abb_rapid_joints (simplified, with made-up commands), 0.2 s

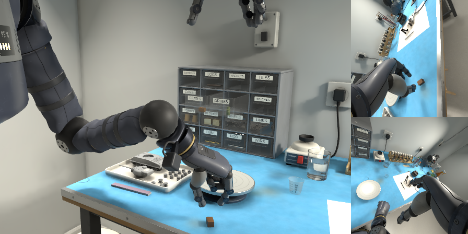R joints 115 6 -86 97 -101 94 -89, 477 87 426, 0 0 -100, 100 0 0, 96, tips 15 -12 123, 21 106 124, 4 106 125, -13 107 122, -28 104 102. L joints 17 18 -48 113 -12 -90 35, 470 92 56, 8 26 -96, -99 15 -4, 13, tips 15 -27 125, 15 -66 125, 6 -44 74, -10 -40 66, -21 -40 59. Torso joints 735. Camera 267 -512 376, 19 96 -21, 98 -20 1
T_ROB_R: MoveAbsJ [115.2,5.7,-86.4,96.9,-101.3,93.8,-89.5], v10, fine, tool0;
T_ROB_R: g_MoveTo 96.0;
T_ROB_R: Set_thumb [14.9,-12.0,123.1];
T_ROB_R: Set_index [21.1,105.6,124.2];
T_ROB_R: Set_middle [3.9,106.3,125.3];
T_ROB_R: Set_ring [-12.6,106.7,121.6];
T_ROB_R: Set_little [-28.2,104.3,102.2];
T_ROB_L: MoveAbsJ [16.9,17.5,-48.0,113.3,-11.7,-89.5,35.1], v10, fine, tool0;
T_ROB_L: g_MoveTo 13.1;
T_ROB_L: Set_thumb [14.8,-26.8,124.5];
T_ROB_L: Set_index [14.9,-66.1,125.1];
T_ROB_L: Set_middle [6.3,-43.8,74.0];
T_ROB_L: Set_ring [-9.8,-40.1,66.0];
T_ROB_L: Set_little [-21.5,-39.5,59.0];
Set_torso [735.2];

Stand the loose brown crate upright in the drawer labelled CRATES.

T_ROB_L: MoveAbsJ [16.5,17.3,-48.3,112.5,-12.2,-88.7,35.5], v30, fine, tool0;
T_ROB_L: g_MoveTo 13.2;
T_ROB_L: Set_thumb [14.9,-26.8,124.5];
T_ROB_L: Set_index [14.6,-66.4,125.1];
T_ROB_L: Set_middle [6.2,-43.7,74.0];
T_ROB_L: Set_ring [-9.9,-40.4,65.2];
T_ROB_L: Set_little [-20.8,-39.5,58.5];
